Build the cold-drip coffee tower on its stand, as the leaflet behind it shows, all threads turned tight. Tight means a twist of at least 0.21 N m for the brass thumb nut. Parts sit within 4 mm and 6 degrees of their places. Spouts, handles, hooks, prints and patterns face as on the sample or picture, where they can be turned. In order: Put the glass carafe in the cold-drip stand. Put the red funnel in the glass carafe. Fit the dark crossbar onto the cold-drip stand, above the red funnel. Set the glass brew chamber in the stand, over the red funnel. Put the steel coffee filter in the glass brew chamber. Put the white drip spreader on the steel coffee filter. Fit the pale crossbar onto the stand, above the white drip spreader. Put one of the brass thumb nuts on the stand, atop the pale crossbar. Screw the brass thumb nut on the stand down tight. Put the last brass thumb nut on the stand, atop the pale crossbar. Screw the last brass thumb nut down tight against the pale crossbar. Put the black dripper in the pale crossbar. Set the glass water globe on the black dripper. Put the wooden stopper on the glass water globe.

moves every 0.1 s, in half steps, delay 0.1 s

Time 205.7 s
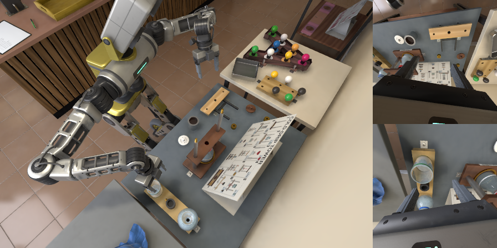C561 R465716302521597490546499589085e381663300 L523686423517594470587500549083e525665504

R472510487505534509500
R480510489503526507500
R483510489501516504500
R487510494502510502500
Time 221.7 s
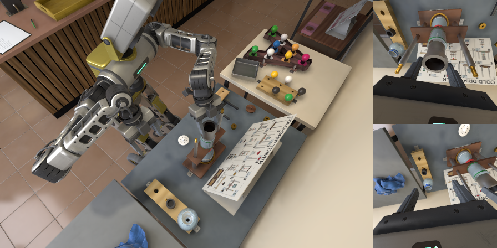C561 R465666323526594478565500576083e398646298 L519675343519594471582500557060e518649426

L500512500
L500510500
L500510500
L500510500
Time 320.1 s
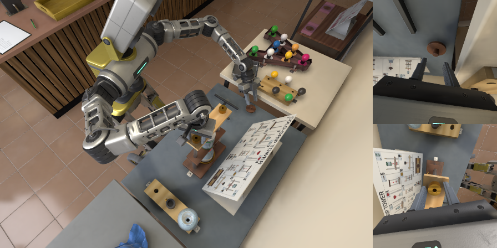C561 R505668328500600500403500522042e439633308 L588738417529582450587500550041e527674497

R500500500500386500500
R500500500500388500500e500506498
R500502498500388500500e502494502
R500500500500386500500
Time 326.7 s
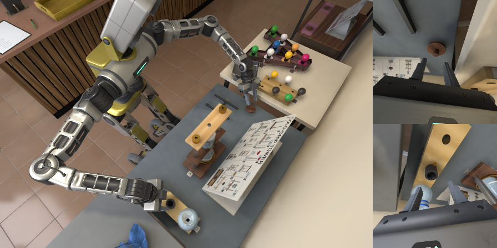C561 R476725285540592499503500600064e384662299 L588738417529582450587500550041e527674497

R501524494
R500510498
R502502500
hold
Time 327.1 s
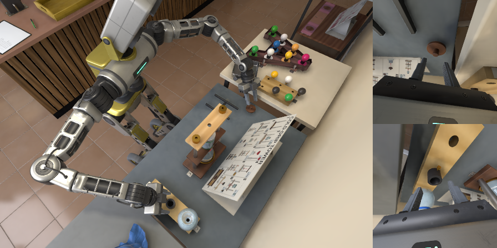C561 R476730283542591499503500600064e384662299 L588738417529582450587500550041e527674497

hold
R502506500
R504512501500500500497
R504526501
R506536501
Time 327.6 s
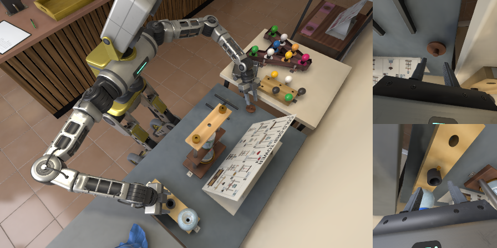C561 R476731283542591499503500600061e385662299 L588738417529582450587500550041e527674497

R508542501500502500500
R508540501
R506530501
R504518501
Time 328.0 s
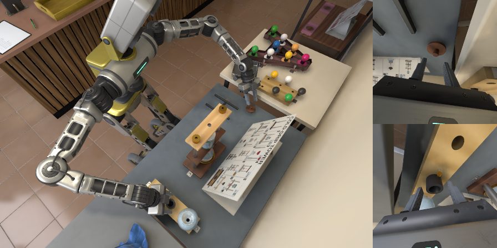C561 R478739284542591499503500600061e389662298 L588738417529582450587500550041e527674497

hold
R500502500
hold
R500500500500500498460
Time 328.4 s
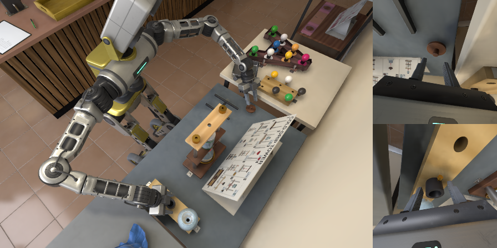C561 R478742284542591499503500600061e391662297 L588738417529582450587500550041e527674497

R500500500500500498460
R500500500500500500460
R500500500500500500490
R500500500500500500490
R500500500500500500490
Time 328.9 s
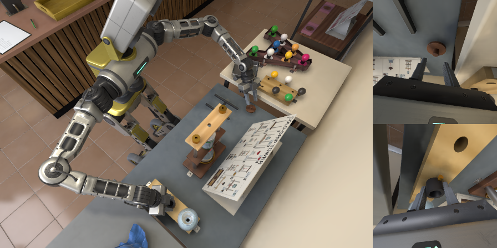C561 R478742284543590499503500600040e390662298 L588738417529582450587500550041e527674497

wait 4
R500488500
R500474500
R500458500
R500448500
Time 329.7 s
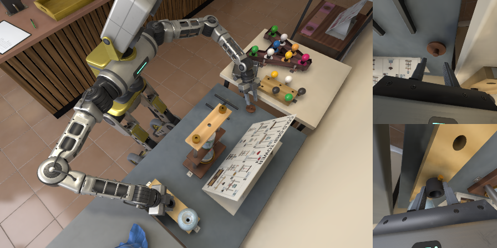C561 R478738284543590499503500600040e388662298 L588738417529582450587500550041e527674497

R501434504
R503424509
R505410517
R508400528
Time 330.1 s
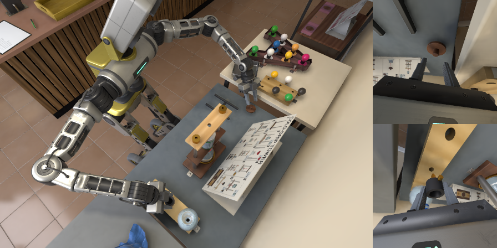C561 R478726285543590498503500600040e385662299 L588738417529582450587500550041e527674497

R512396536
R514396541
R515398545
R515400547
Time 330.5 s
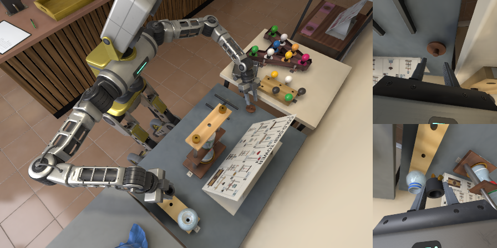C561 R481704292543590498504500600040e385660299 L588738417529582450587500550041e527674497

R517402549
R518404551
R520406556
R521408558
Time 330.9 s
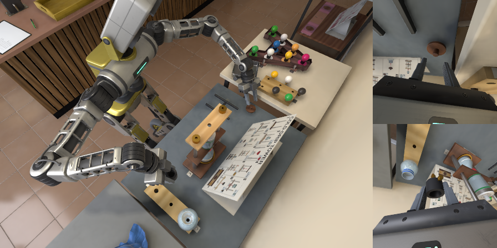C561 R484680304543590498503500600040e394652297 L588738417529582450587500550041e527674497

R525410561e548442504
R526412565
R530416569
R535424572500500500500
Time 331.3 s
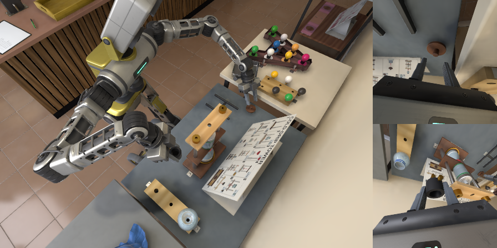C561 R489663315543591498503500600040e402643298 L588739417529582450587500550041e527674497

R547436574
R559450576
R576476569e578450535
R588498560
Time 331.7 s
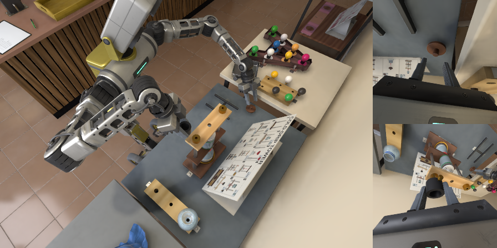C561 R498649331542591498504500600040e417630303 L588738417529582450587500550041e527674497

R586518548
R575530538
R551530524
R528524513
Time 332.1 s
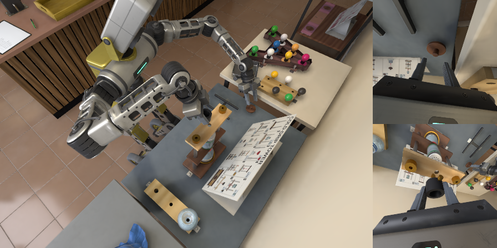C561 R516652342542591498504500600040e433625310 L588738417529582450587500550041e527674497

R512514504
hold
hold
hold
